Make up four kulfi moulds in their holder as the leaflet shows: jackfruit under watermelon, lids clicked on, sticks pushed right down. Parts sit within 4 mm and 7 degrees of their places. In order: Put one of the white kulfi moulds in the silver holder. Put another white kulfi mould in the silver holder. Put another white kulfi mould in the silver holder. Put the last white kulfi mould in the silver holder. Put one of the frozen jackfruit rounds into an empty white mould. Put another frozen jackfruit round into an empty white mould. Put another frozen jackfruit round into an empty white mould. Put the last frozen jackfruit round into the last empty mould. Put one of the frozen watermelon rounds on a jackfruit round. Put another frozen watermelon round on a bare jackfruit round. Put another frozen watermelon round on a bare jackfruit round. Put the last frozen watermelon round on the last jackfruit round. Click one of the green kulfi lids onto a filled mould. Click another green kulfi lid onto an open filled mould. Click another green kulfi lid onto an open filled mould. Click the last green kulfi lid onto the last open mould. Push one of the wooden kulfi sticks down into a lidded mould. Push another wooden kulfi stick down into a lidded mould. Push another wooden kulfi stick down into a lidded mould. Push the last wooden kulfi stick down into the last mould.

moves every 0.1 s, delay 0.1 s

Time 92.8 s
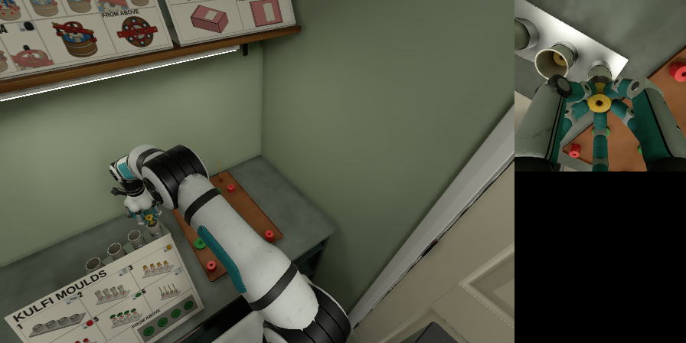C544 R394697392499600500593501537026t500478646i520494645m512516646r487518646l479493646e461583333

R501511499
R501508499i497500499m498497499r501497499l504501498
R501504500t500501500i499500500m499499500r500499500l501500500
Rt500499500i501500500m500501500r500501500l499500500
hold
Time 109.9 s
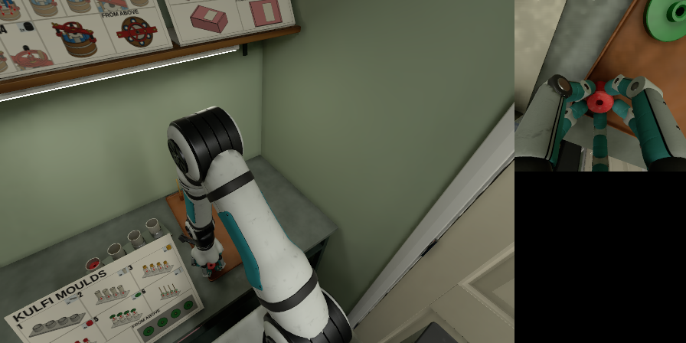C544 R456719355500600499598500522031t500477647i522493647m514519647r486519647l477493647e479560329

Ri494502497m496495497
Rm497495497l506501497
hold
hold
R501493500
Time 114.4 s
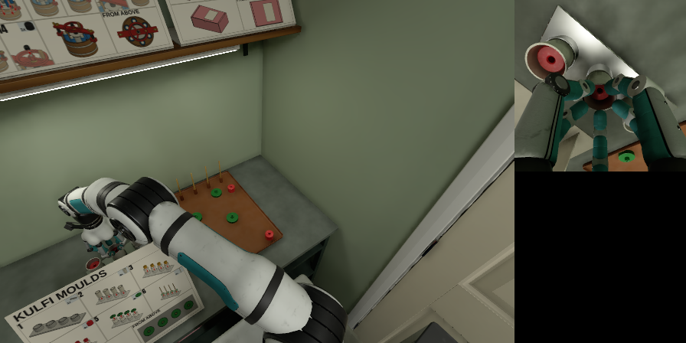C544 R369702364501600500585499553032t500476646i523492647m515519647r486520647l475494646e448592320

Rt500495500i506498500m503504500r496505500l496498500
Ri505499500l497498500
Rm502503500r498503500
hold
Rm500501500
Rl500499500
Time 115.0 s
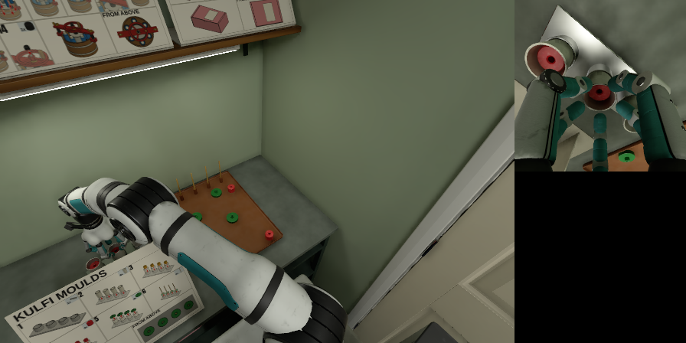C544 R369702364501600500585499553043t500471646i528491647m517524647r482524647l472491647e448592320

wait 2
R505494502
R509490506500499500500
R519489516
R529492525500498500500
R535494531500497501500
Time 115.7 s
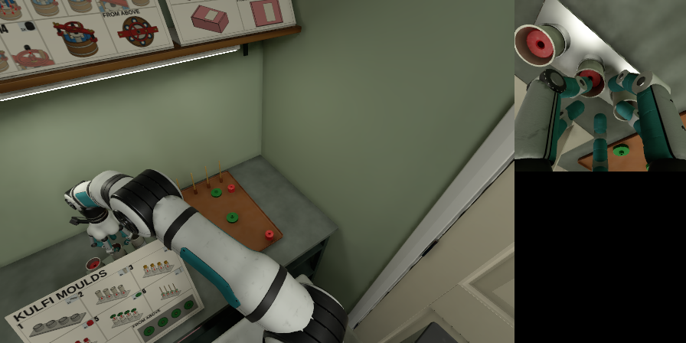C544 R376699371501600500583499555043t500471646i528491647m517524647r482524647l472491647e452586323

R538496533500497500500
R540497534500497500500
R539497534500497500500
R539498534500497500500
R539499534501497500500
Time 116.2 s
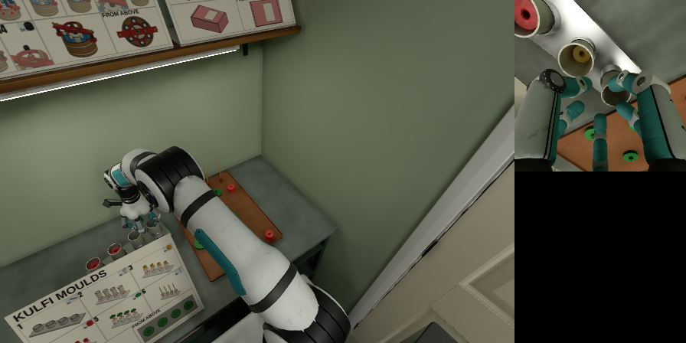C544 R397698389500600500580500560043t500471646i528491647m517524647r482524647l472491647e462581332

R539499534501497500500
R540499534500497500500
R540499535500497500500
R539499535500497500500
R539499534500497500500
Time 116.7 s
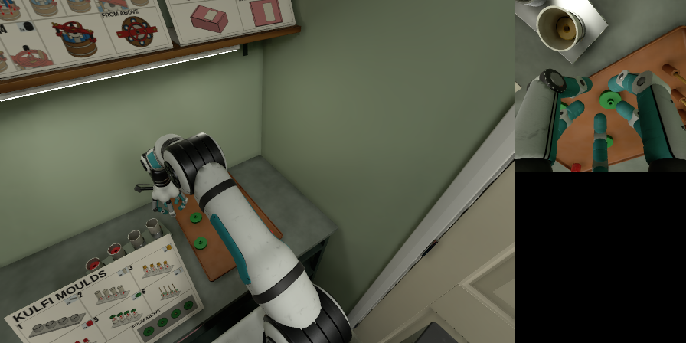C544 R418698408500600500576500564043t500471646i528491647m517524647r482524647l472491647e471580341

R539499534500497500500
R539499534500497500500
R539499534501496500500
R539501534501496499500
R539503534500497499500
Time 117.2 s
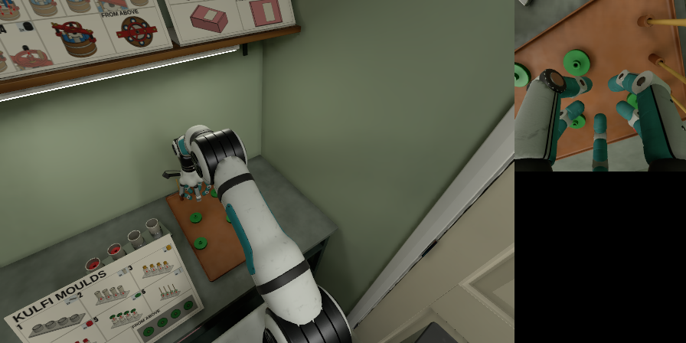C544 R436698425500600500572500569043t500471646i528491647m517524647r482524647l472491647e480583348

R538506534500497500500
R538507533500497500500
R538508533501497500500
R538510533501497500500
R534513529500497500500
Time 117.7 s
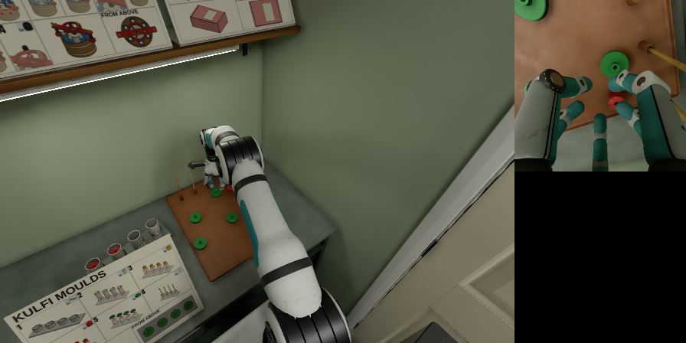C544 R459703446500600500568500574043t500471646i528491647m517524647r482525647l472491647e491597359

R529515524500498500500
R518515515
R508513506
hold
R500501499
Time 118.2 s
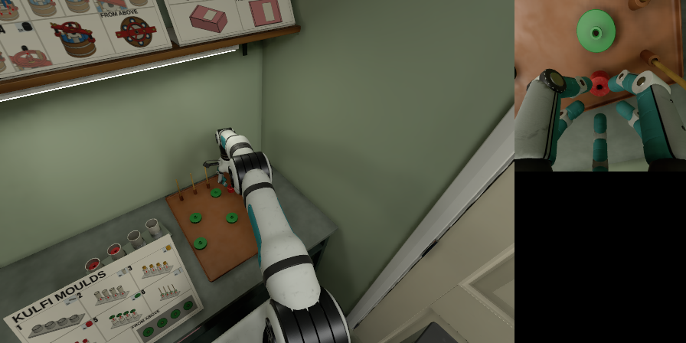C544 R467710454500600499566500575043t500471646i528491647m517524647r482525647l472491647e495610362

hold
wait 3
R500498498
hold
R500499498
hold
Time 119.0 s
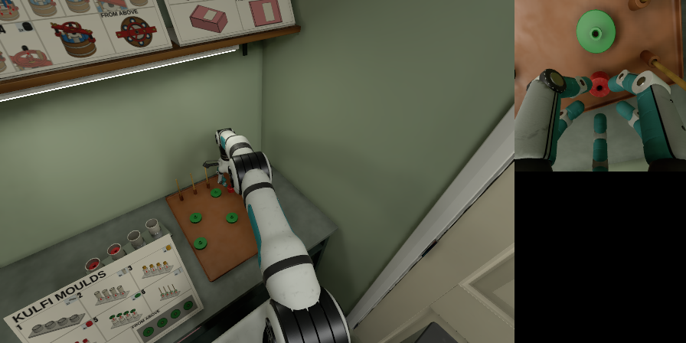C544 R467710453500600500566500575043t500471646i528491647m517524647r482525647l472491647e495609362

hold
hold
R501502499
R501507499
R501514499
R501518499
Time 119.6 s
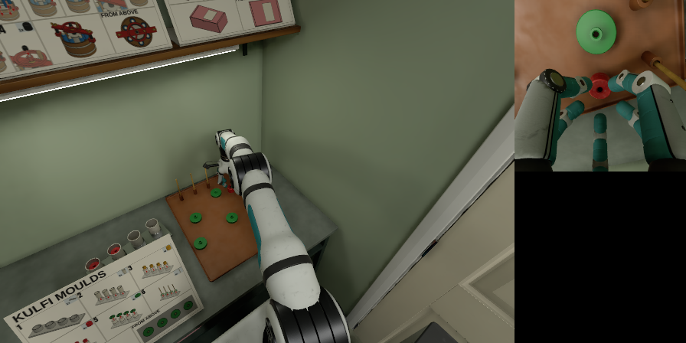C544 R467712453500600500566500575043t500471646i528491647m517524647r482525647l472491647e495612363

R501515498
R500509499
R500504499
hold
hold
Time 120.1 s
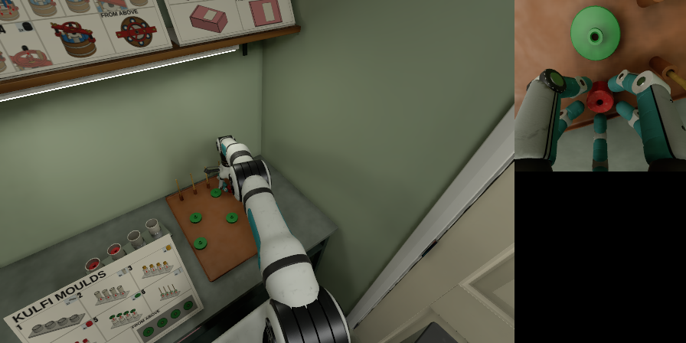C544 R467719453500600500566500575043t500471646i528491647m517524647r482525647l472491647e495617363

Rt500501500i498501500m499499500r501498500l501501500
Rt500504500i495502500m497496500r503496500l504502500
Rt500504500i495502500r503496500
Rt500504500i495502500m497496500r503495500l505501500
Rt500504500i495502500m497496500r503495500l505501500
Rt500504500m497496500r503496500l505501500
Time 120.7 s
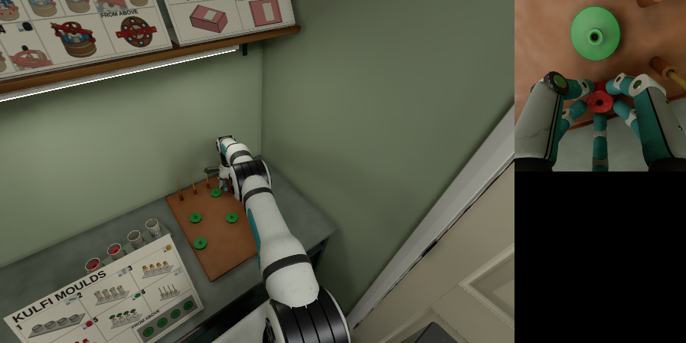C544 R467719453500600500566500575034t500475646i523493647m515521647r485520647l476492647e495617363

Rt500501500i497501499m499498499r502498499l502501499
Rt500503498i493502496m496495497r505494496l506502497
hold
Rr504495497
hold
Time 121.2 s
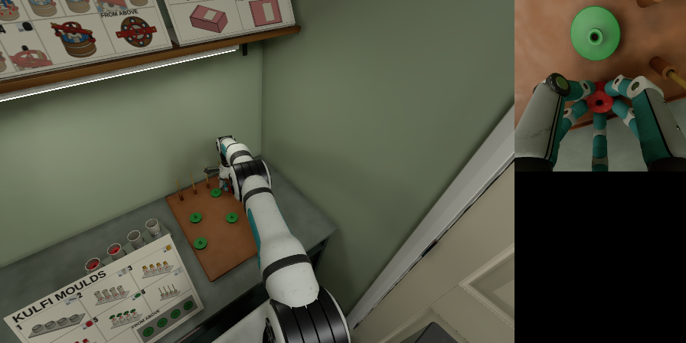C544 R467719453500600500566500575030t500476646i521493647m514518647r486518647l478493647e495617363

hold
R501492499
R500485498
R498477496500499500500
R494473492
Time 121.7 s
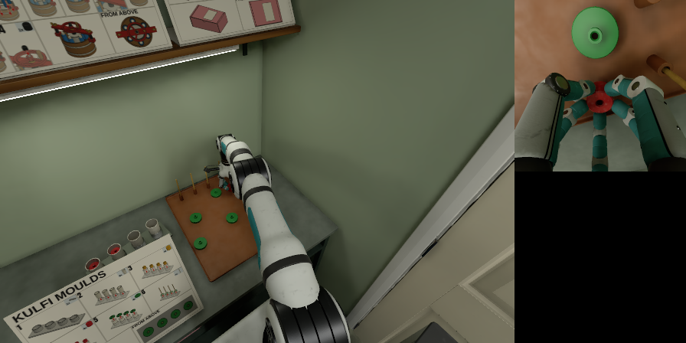C544 R467716453500600500566500575030t500476646i521493647m514518646r486518647l478493647e495614363

R484470484500498500500
R474471475500497500500
R468472470500497500500
R466474469500497500500
R465478467499497500500
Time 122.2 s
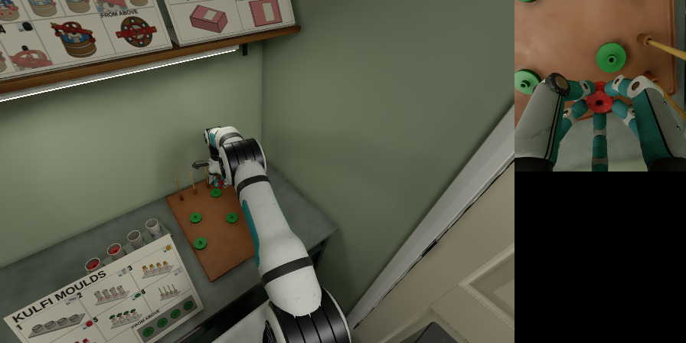C544 R454700442500600500563500578030t500476646i521493647m514518646r486518647l478493647e488590355

R464482466499497500500
R463487465500496500500
R462490465500496500500
R462494465499497500500
R462497465499497500500
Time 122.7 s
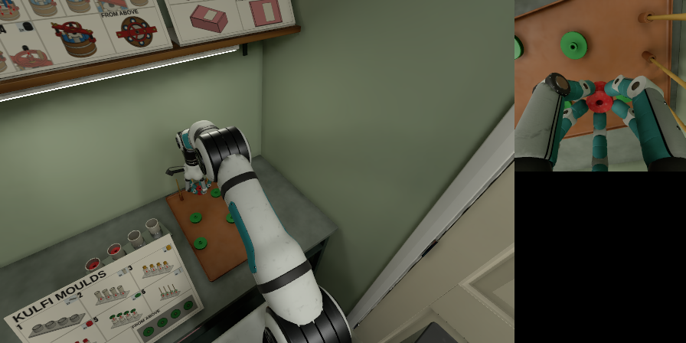C544 R434692424500600500557499582030t500476646i521493647m514518646r486518647l478493647e479580346

R462499464500497501500
R462498464500497501500i494501498m496497498l506501497
R462498465500496500500
R463500465499496500500
R463500465499497501500
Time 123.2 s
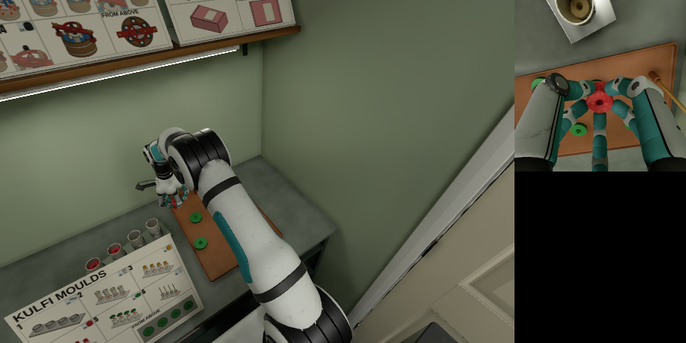C544 R412692404501600500552499585030t500476646i521493647m513519646r486518647l478493646e469578337

R462500465500497501500
R462501464500497500500
R463502465500497500500
R465502468500497501500
R469501471499497501500
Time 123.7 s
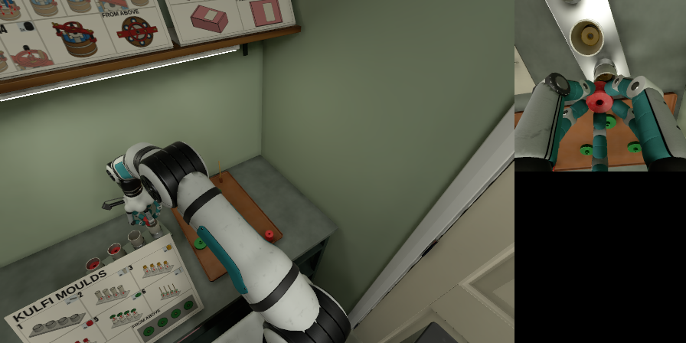C544 R391693385500600500547500588030t500476646i521493647m513519646r486518647l478492646e459580328

R478501478499498500500
R487500486500499500500i494501497m497496497r504496497
R495499494
hold
hold
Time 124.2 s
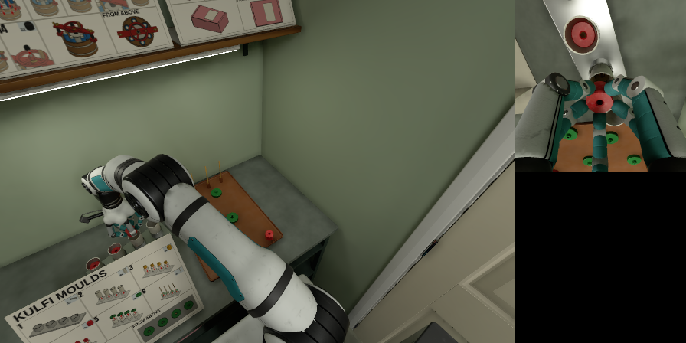C544 R382694377501600500545500589030t500476646i521493647m513518646r486518646l478492646e455582325

R501499500
hold
R501501500499499501500
R501506501
R502510502499500501500
R501512501
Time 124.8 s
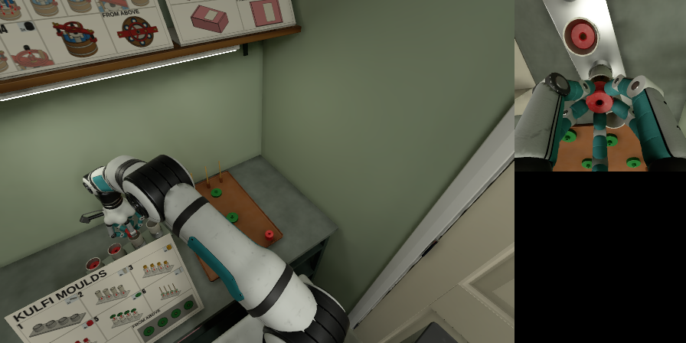C544 R382696377500600499544501590030t500476646i521493647m513518646r486518646l478492646e455585326

R501512500499500501500t500504498i494502497m498497498r504497498
R502511500
R502506500t500502499i497501499m499498499r502498499l503500499
Rt500499500i500499500m499500500r500499500l500500501
Rm499500500r499500500l499500500
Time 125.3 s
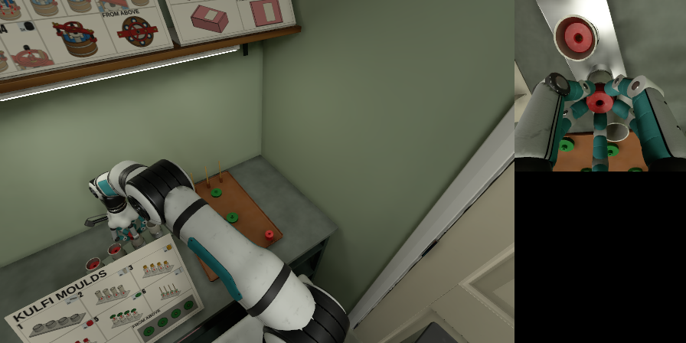C544 R382702378499600497544503590031t500476646i522493647m514518646r486519646l478492646e454587327

R501499500t500499500i501500500m500501500
Rt500499500i501500500r499501500l499500499
Rt500497500i505499500m502503500r498503500l497499500
Rt500496500i506498500m503504500r497505500l495498500
Ri505499500m503504501
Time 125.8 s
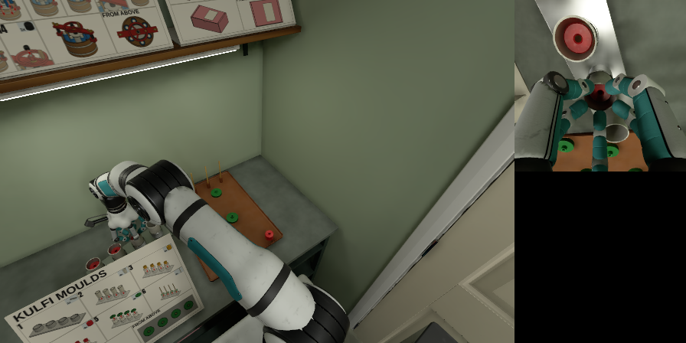C544 R382702378499600497544503590036t500473646i525491647m515520646r484520647l476492646e454588327

Rl497499500
hold
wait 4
R502499500
R503499501
hold
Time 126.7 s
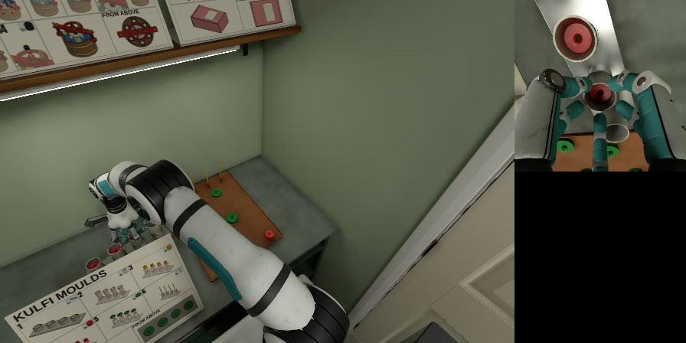C544 R382702378499600497544503590042t500471646i528491647m517523647r482524647l472490646e454588327

hold
hold
R506494500500501500500
R513490500500502500500
R528489502501504500500
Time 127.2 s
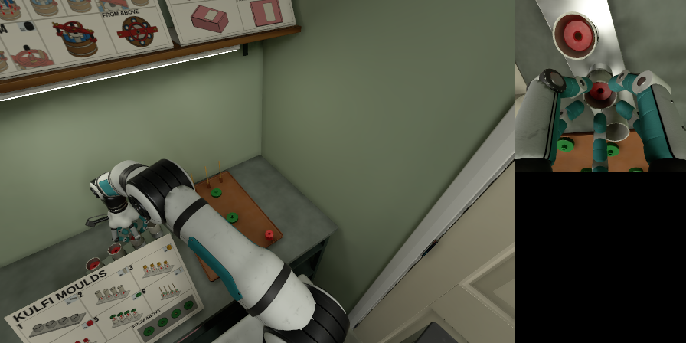C544 R384701378499600498545503589042t500471646i528491647m517523647r482524647l472490646e456585327

R542491503500506500500
R551493503500508500500
R554496503500510500500
R555498504500511500500
R555498504500511499500
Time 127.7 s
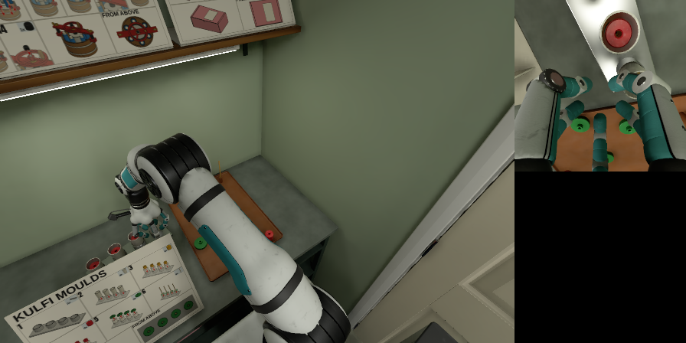C544 R407698380498600498558503582042t500471646i528491647m517523647r482524647l472490646e468568328

R555498504500511499500
R555499504500511499500
R555499504500511499500
R555499504500511499500
R555499503500511499500
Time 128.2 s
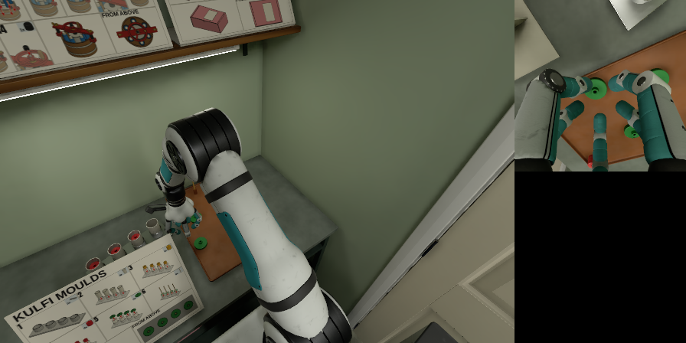C544 R437697382498600499574502568042t500471646i528491647m517524647r482524647l472490646e482558329

R555499503500511499500
R555499504500511499500
R555500504500511500500
R555501504501511500500
R555502504501511499500
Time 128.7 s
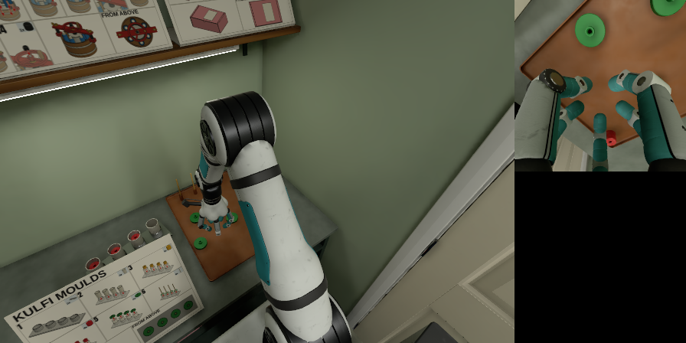C544 R467698384498600499586502551043t500471646i528491647m517524647r482524647l472490646e496553331

R554504504500511499500
R554507504500511499500
R554509503500511499500
R553511503500511499500
R549514503500510499500
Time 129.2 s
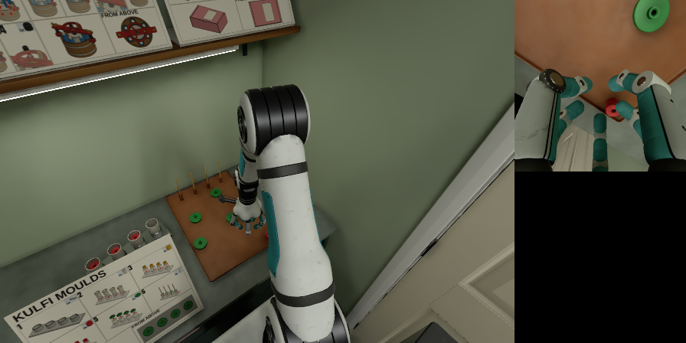C544 R496702387499600500595501531043t500471646i528491647m517524647r482524647l472490646e510553335

R542516503501508499500
R527515502501505499500
R512514500500502499500
R503508499
hold
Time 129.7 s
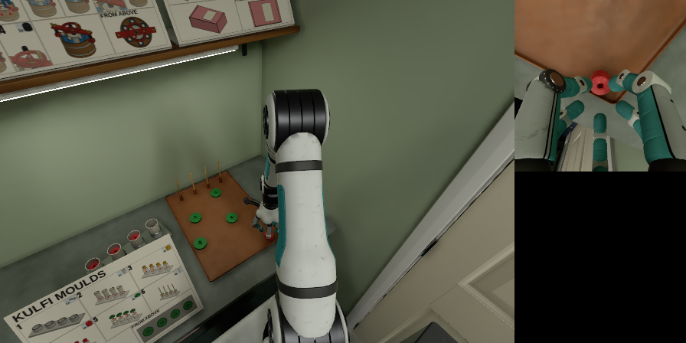C544 R511710388500600499598500521043t500471646i528491647m517524647r482524647l472490646e515557341

hold
hold
hold
hold
R499500499
hold
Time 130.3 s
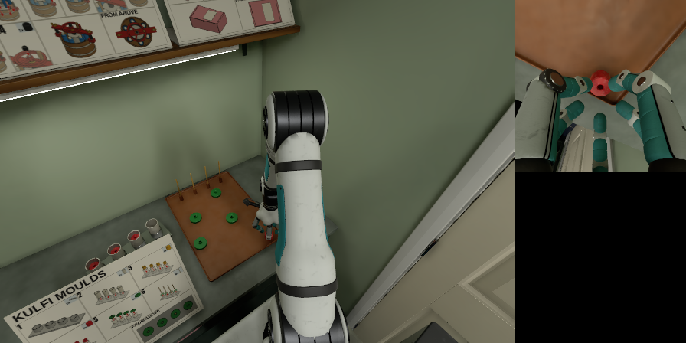C544 R511710388500600500598500521043t500471646i528491647m517524647r482524647l472490646e515557341

hold
hold
R501503500
R500508500
R500514500
R500517500
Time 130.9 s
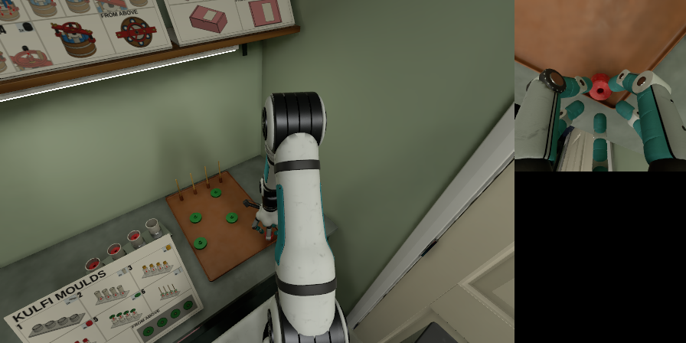C544 R511714388500600500598500521043t500471646i528491647m517524647r482524647l472490646e515560343

R501515499
R501509499
R501504499
hold
hold
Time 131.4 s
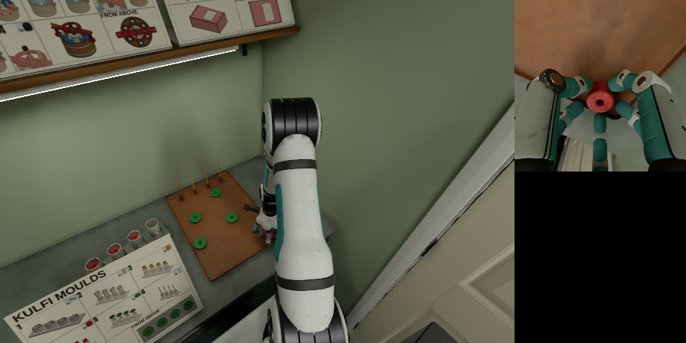C544 R511719388500600500598500521043t500471646i528491647m517524647r482524647l472490646e515563346

Rt500501501i498501500m499499500r501499500l501501500
Rt500504501i495502500m497496500r503496500l504502500
Ri495502500
Rt500506500i494502500m497496500r503496500l504501500
Rt500506500i494502500m497496500r503496500l505501500
Rr503496500l505501500
Rt500502499i497501499m498498499r502498499l501500500
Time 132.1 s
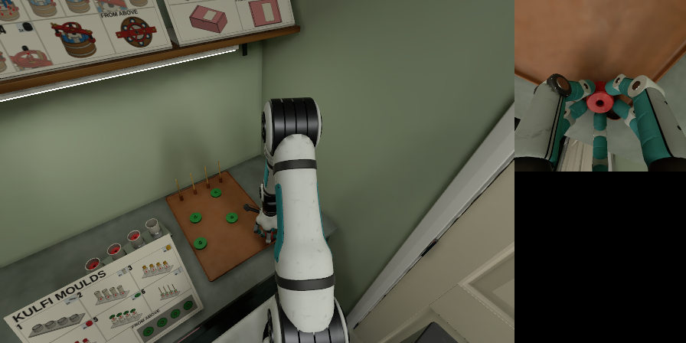C544 R511719388500600500598500521032t500477647i522493647m514519647r485520647l476492647e515563346

Rt500505497i493502496m495494496r505494496l505502497
hold
Ri495502497m496495497r505494496l506502497
hold
hold
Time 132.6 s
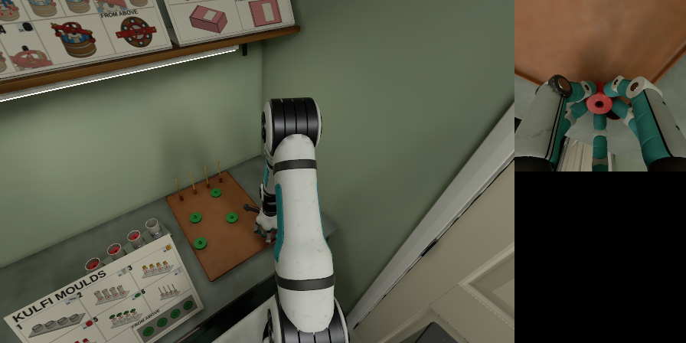C544 R511719388500600500598500521030t500478647i520493646m513518646r486520647l477493647e515563346

R500492499
R499485499
R496477499
R491473500500499500500
R477471500500498500500m495497498r504494497l507502497
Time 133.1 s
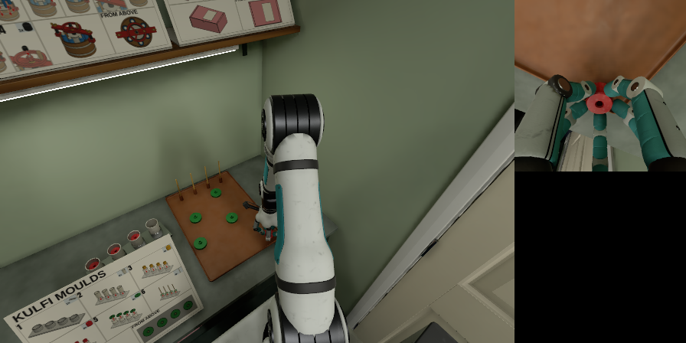C544 R510711388500600500598500521030t500478647i520494646m514518646r486519647l477493647e514557340

R463472500500496500500
R455473501500496500500
R453474501499496500500
R452478500499495501500
R451483501500495501500
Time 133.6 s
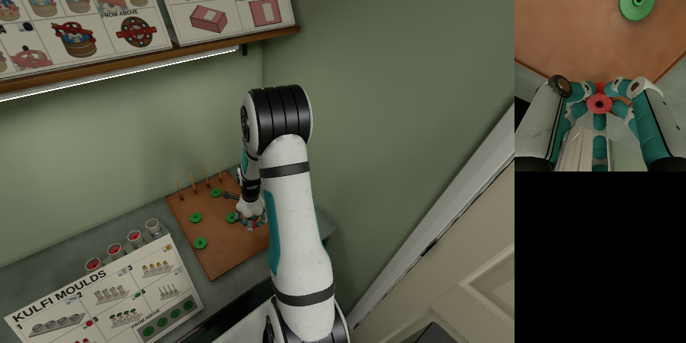C544 R491698389501600500596499527030t500478647i520494646m513519647r485519647l477493647e506552333

R449488501500496501500
R448492501500496501500
R448495501500495500500
R448498501499495500500
R447499502499496501500
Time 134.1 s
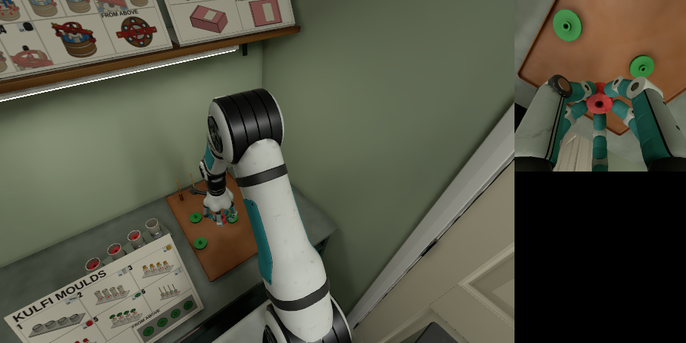C544 R462692390501600500593500536030t500478647i520494646m513519647r485519647l477493647e493553330

R447499502500496501500i496501498r505495497
R448499501500496501500
R448499501500496501500
R448500501500495501500
R448500501500495501500
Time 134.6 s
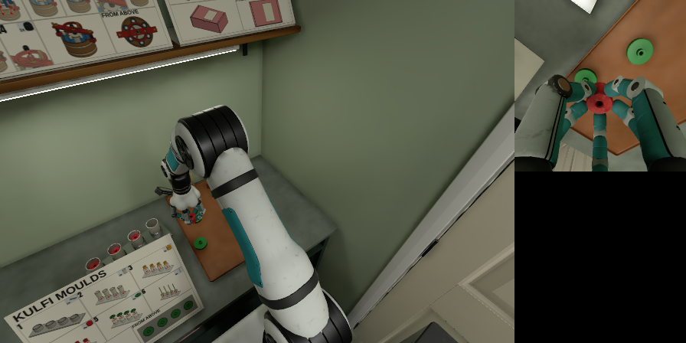C544 R430692391501600499590500544030t500478647i520494646m513519647r485519647l477493646e477564331

R448501501500496501500
R449502502500496501500
R452502502500496501500
R457502501500496501500
R468501500
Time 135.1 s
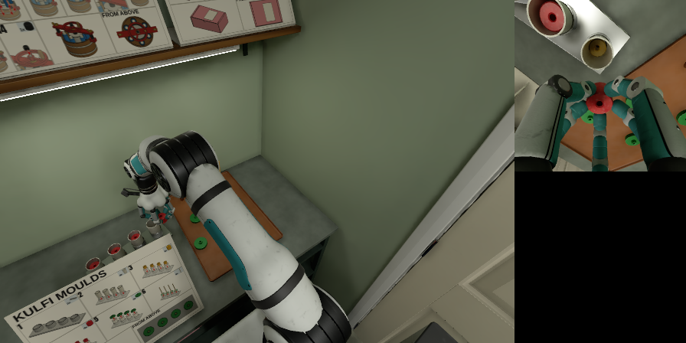C544 R404694392500600498586500551030t500478647i520494646m513519647r485519647l477493646e466576332

R481500500501498501500
R492499500i497501499m495496497
R499499500500500500500
R502499500
hold
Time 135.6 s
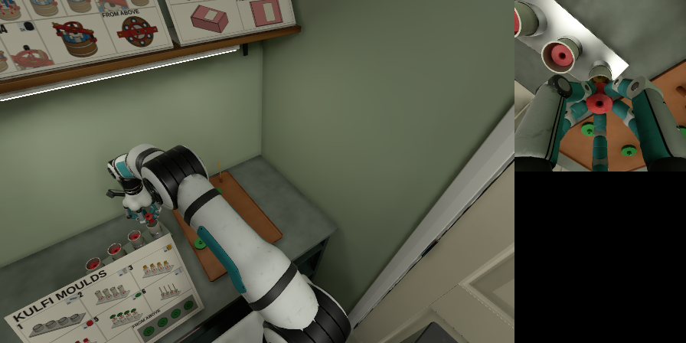C544 R394694392500600499585500553030t500478647i521494647m513519647r486519647l477493646e461583332

R502498500500500501500
hold
R502502500
R502507500501500501500
R502510500
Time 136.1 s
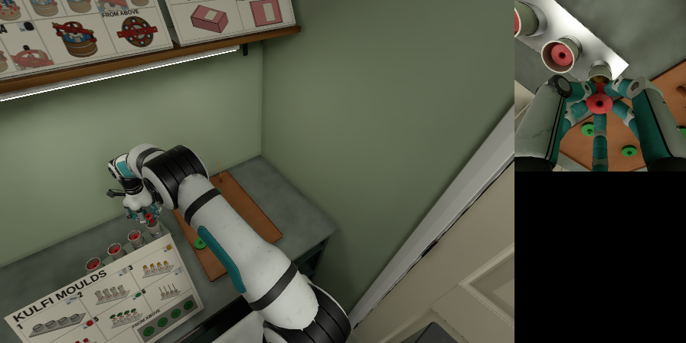C544 R394695392500600499585501553030t500478647i521494647m513519647r486519647l477493646e461583333

R502511499r505494497l508502497
R502511499
R502510500
R502507500t500502499i498500499m498498498r502497498l503501498
Rt500501500i499500500m500499500r499500500l499500500
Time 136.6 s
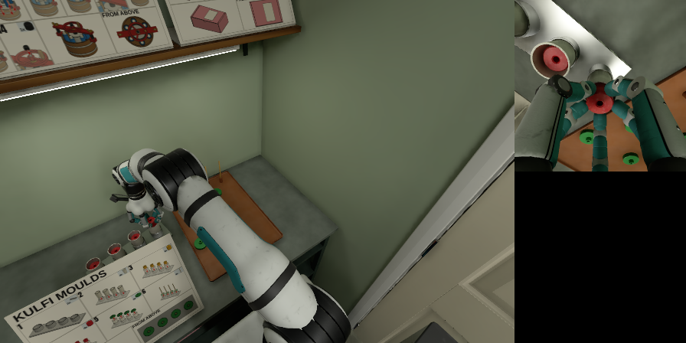C544 R394701392499600499585501553030t500478647i521494647m513519647r486519647l478493646e460586333

Rt500499500i501500500m500501500r500501500
Rm500501500r500501500l499500500
Rt500499500i501500500m500501500r500501500
Rt500497500i503499500m502502500r499502500l498499500
Rt500494500i506498500m504504500r497505500l494498500
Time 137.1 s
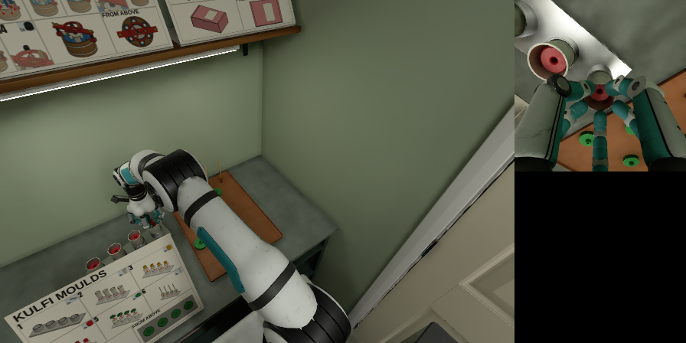C544 R394702392499600500585501553033t500476647i522493647m514520647r485521647l476493646e460586334

Ri506498500r497504500l495498500
Rr498502500l498499500
hold
hold
hold
hold
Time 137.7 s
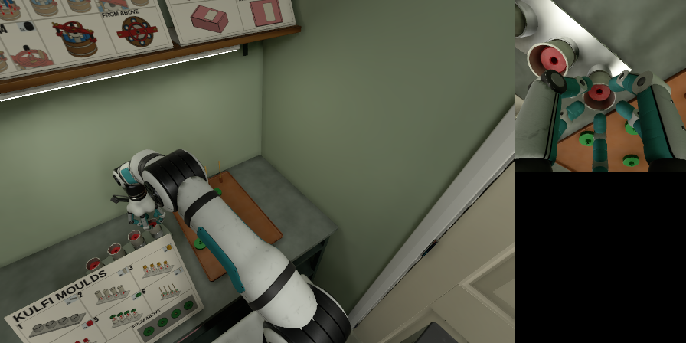C544 R394702392499600500585501553043t500471647i528491647m517524647r482524647l472491646e460586334

hold
hold
R502499500
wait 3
R505494499t500505500i496501500m498497500r502497500l503501500
R511490497t500506500i494501500m497496500r503496500l504501500
R523489494500499501500t500506500i494501500m497496500r503496500l504501500
R535491491500498500500t500505500i494502500m497496500r503496500l505501500
R544493490500498500500m497496500r503496500l505501500
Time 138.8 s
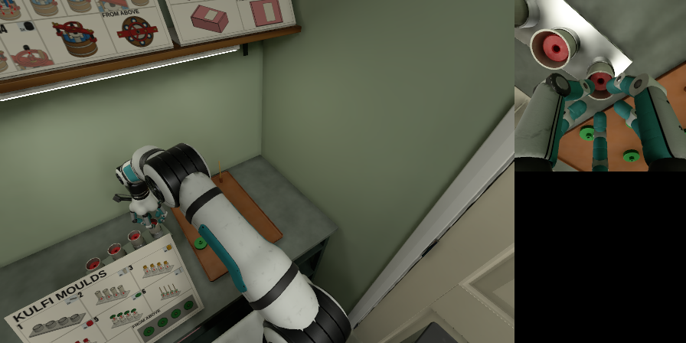C544 R399699391498600500584502554035t500476647i524492647m515521647r484521647l475492646e463580333

R548496489500498500500t500502499i498501499m499499499r501499499l501500499
R549499488500498499500t500505498i493502497m496495498r504495498l505502498
R549502488500498499500t500501500i499500500m499499500r501498500l502501500
R548507488500498499500
R545513489500498499500t500498501
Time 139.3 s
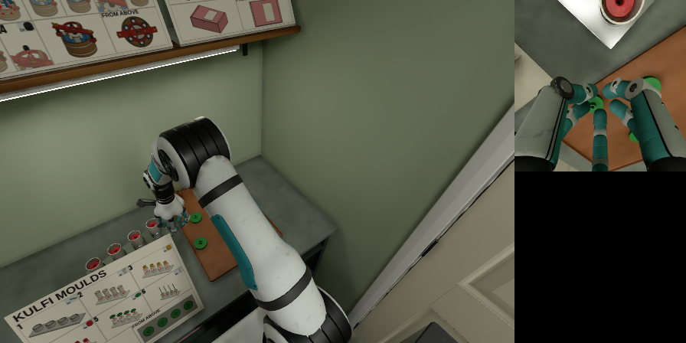C544 R427699384499600500582501557023t500481646i518494646m512516646r488516646l481494646e476563330

R538521491
R529525493500499500500
R518522496
R508514498
R503507499
